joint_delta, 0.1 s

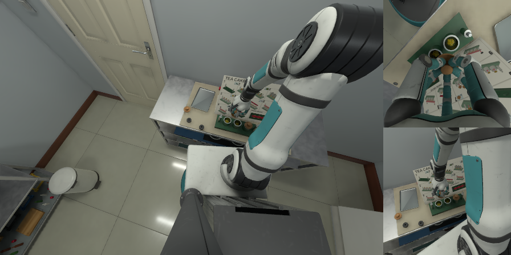R joints 11 20 130 1 30 4, 447 -75 197, 0 1 -100, 96 -27 0, 20, tips 0 -19 146, 17 -6 146, 10 14 147, -10 14 147, -18 -6 146. Torso joints 797. Base. Camera 1 190 919, 40 2 -91, 6 -100 0

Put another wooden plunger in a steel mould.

R552523508496468439485t500512493i483506490m490484490r511485490l517507490 B500500500
